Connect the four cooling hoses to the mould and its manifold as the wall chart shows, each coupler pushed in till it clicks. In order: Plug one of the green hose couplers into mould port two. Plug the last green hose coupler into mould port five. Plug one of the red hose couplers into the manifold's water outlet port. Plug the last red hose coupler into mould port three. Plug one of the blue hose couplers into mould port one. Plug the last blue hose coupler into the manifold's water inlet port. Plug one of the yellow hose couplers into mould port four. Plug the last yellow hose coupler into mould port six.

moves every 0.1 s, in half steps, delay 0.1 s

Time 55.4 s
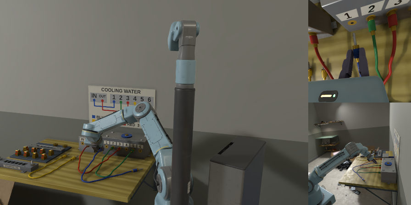C511 R429647605518577562596499474015e492576551

R502502511
R505502515
R504500512
R503498507
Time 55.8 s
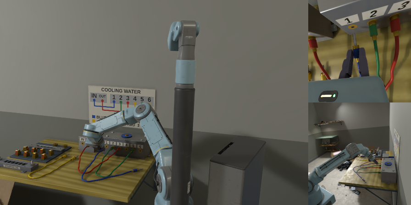C511 R429647608517576562596500474015e493577552

hold
hold
R500500500
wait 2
R503500507500498500500
R504500512499498502500
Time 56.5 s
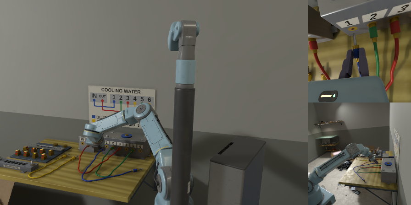C511 R430647608517576562597500474015e493577552

R505500515
R503500514
R505500515
R506500516
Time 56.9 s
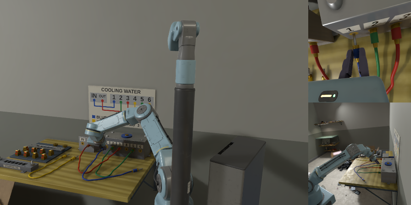C511 R430647611516577562597500475015e494578553

R504500512
hold
hold
R506500516
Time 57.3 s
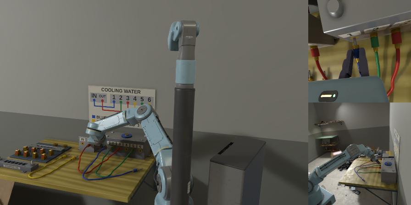C511 R431647613516577562597500475015e494579554

R512502532
R516502534
R515502532
R514502526
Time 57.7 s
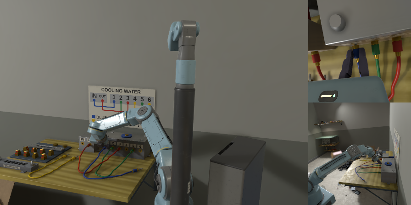C511 R432647617515577561597500475015e495580554

R512502522
R512502522
hold
R505502511
R500500500
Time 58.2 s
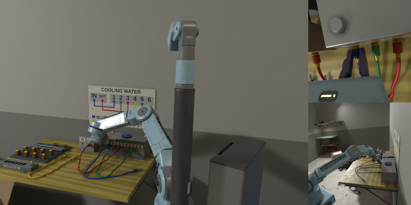C511 R432647618515578561597500475015e495581555

R498500499
hold
hold
R502500501500500500511
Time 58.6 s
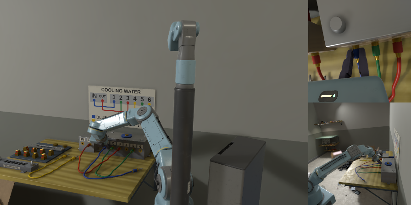C511 R432647618516577562597500475015e494581555

hold
hold
R498500499
hold
hold
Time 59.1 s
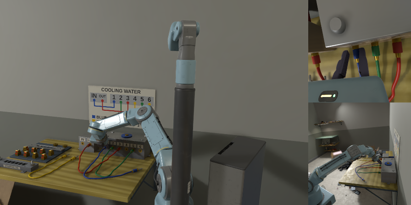C511 R432647618516577562597500475026e494581554

R497486493
R498472484
R507460471500504500500
R521460457500510500500
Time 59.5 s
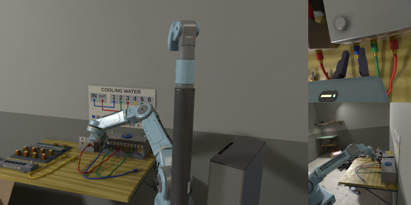C511 R432643615516577562597500475026e495578553

R544472433500518500500
R563486415500526500500e537448484
R573496407499534497500e537454484
R577502405498538499500
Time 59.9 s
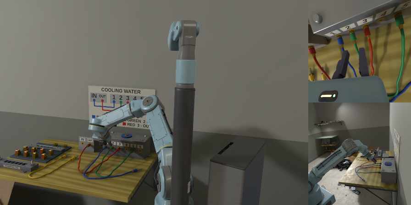C511 R443638600525577559592500460026e501567550

R578504403498540499500
R580504404498540499500
R581504402498542499500
R579506406501540498500
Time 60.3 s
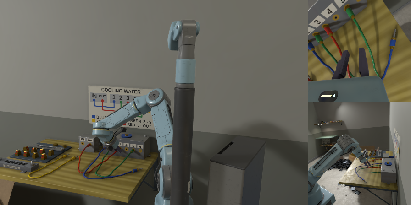C511 R460638579542577549576500435026e508558546

R573516411501534498500
R564530420498530499500
R542542451498522499500
R517550478498514499500
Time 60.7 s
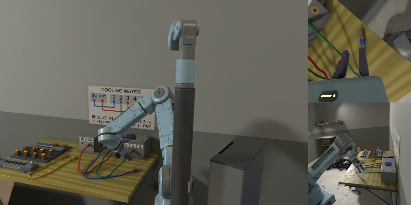C511 R475643561552576538558500419026e514555544

R503538492
R501518498
R500504500500502500500
R499502502
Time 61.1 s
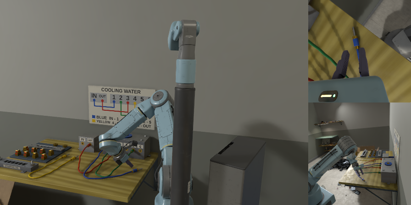C511 R476649559554576535555500416026e513560548

hold
R500500500
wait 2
R512508508500496500500e516508508
R525518517500494500500e526514512
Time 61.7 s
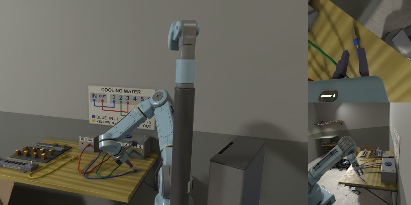C511 R476649559554576535554500416026e513560548

R530530520499494502500e524518514
R524538518
R514534512
R507524504
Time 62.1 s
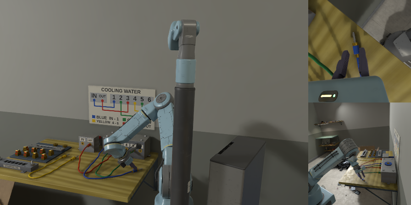C511 R482655563553577537557500418026e518564551

R502512501
R502504501
hold
R500500500500500500474
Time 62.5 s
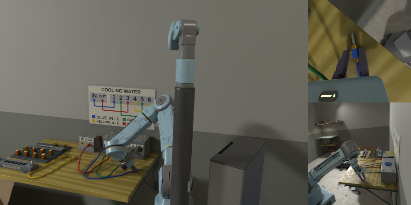C511 R483658564553577537557500418026e518566552

hold
hold
hold
hold
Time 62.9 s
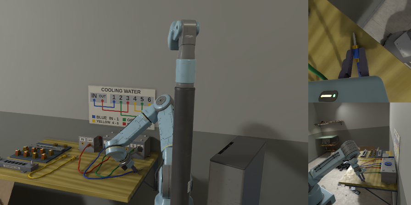C511 R483658564553577537557500418016e518566552

hold
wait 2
R496486502
R489468505500498500500
R481440511503494502500
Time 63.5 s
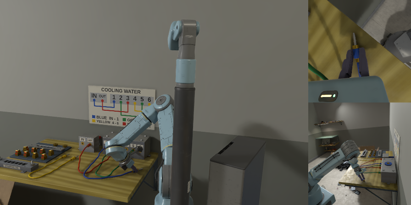C511 R482657564553577537558500418015e518566552

R469420518504492505500
R442424529506488509500
R419442540508484510500
R403468549508482513500
